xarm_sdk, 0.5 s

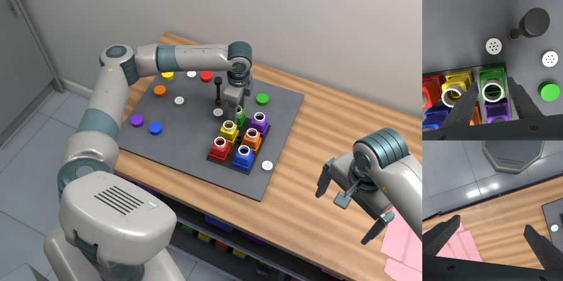R 509 -115 1098, 0 0 -100, 0 100 0, 128. L 611 387 869, 0 0 -100, 87 50 0, 58. Base. Camera 68 -253 1958, 31 46 -83, 81 -59 -2
right.set_servo_cartesian([509.5, -114.8, 1097.9, -179.9, -0.1, 180.0])
right.set_gripper_position(850)
left.set_servo_cartesian([610.9, 386.5, 868.7, -180.0, -0.2, 119.9])
left.set_gripper_position(385)
base.move(0.0, 0.0, 0.0)

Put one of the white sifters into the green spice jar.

right.set_servo_cartesian([509.3, -114.9, 1098.1, -179.8, -0.1, 180.0])
left.set_servo_cartesian([625.4, 337.9, 938.1, -180.0, -0.1, 119.9])
left.set_gripper_position(321)
